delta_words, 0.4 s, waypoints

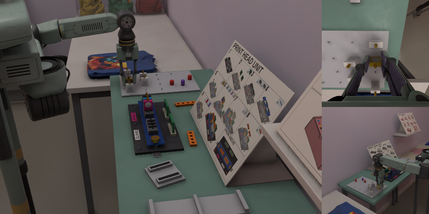R -138 599 1368, 0 100 0, -99 0 -15, 29. Base. Camera 644, -1 47 88, 100 1 0

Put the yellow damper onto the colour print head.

R right 4 up 48 near 11 close 9 B500500500
